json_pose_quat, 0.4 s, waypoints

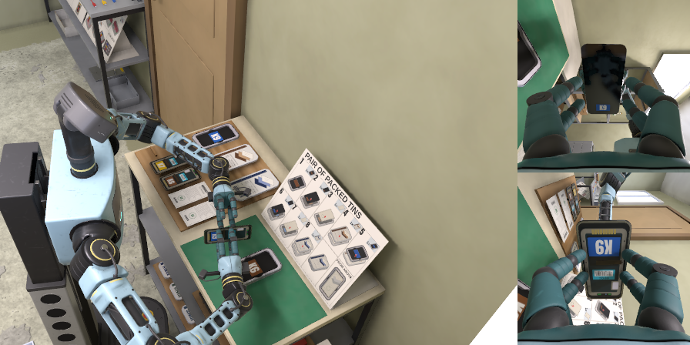R 413 -74 173, 0 100 0, -1 0 100, 47, tips 19 -31 131, 19 32 131, -19 32 131, -19 -31 131. L 432 -13 174, 0 -100 0, 0 0 100, 58, tips 19 37 131, 19 -37 131, -19 -37 131, -19 37 131. Base. Camera 248 -1001 1474, 18 66 -73, 98 -18 7
{"right": {"position": [0.413, -0.074, 0.173], "rotation": [0.002, -0.002, 0.708, 0.707], "gripper": 0.047, "thumb": [0.019, -0.031, 0.131], "index": [0.019, 0.032, 0.131], "middle": [-0.019, 0.032, 0.131], "ring": [-0.019, -0.031, 0.131]}, "left": {"position": [0.432, -0.013, 0.174], "rotation": [0.706, 0.708, 0.000, 0.000], "gripper": 0.058, "thumb": [0.019, 0.037, 0.131], "index": [0.019, -0.037, 0.131], "middle": [-0.019, -0.037, 0.131], "ring": [-0.019, 0.037, 0.131]}, "base": [0.000, 0.000, 0.000]}

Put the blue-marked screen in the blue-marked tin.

{"right": {"position": [0.414, -0.073, 0.173], "rotation": [0.002, -0.002, 0.708, 0.706], "gripper": 0.033, "thumb": [0.019, -0.022, 0.129], "index": [0.019, 0.017, 0.128], "middle": [-0.019, 0.017, 0.128], "ring": [-0.019, -0.017, 0.128]}, "left": {"position": [0.433, -0.012, 0.174], "rotation": [0.707, 0.708, 0.000, 0.000]}, "base": [0.000, 0.001, 0.001]}
